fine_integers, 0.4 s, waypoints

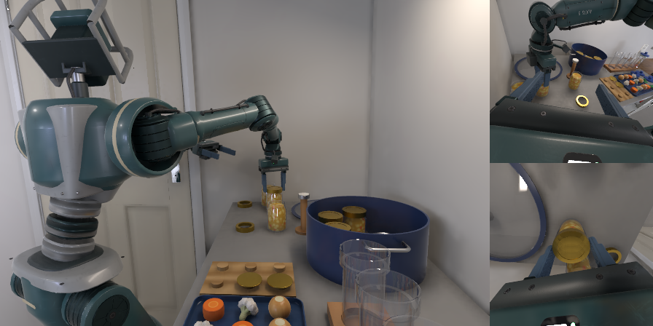R 612 -257 98, 1 0 -100, -67 74 -1, 65. L 513 -94 244, -3 -97 -24, -100 3 1, 100. Base. Camera -399 -732 392, 85 51 -17, 51 -86 -4
61166,-25702,9791,-11278,29184,-43,6503,51255,-9416,24419,13638,-13899,10622,10014,0,0,0

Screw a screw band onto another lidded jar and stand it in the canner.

61060,-25785,10891,-11255,29273,29,5554,51342,-9460,24355,13645,-13894,10609,10014,-3,4,4
